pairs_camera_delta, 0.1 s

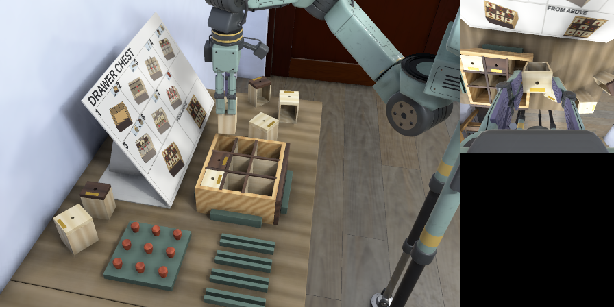R -6 -124 992, 0 75 66, 11 -66 75, 51. Base. Camera 720, 0 -76 -65

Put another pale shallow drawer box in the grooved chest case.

position x=-5 y=+26 z=-29 rotation rx=-0.6 ry=+3.5 rz=+3.4 grip=-10 | base forward=+0 left=+0 turn_left=+0.0
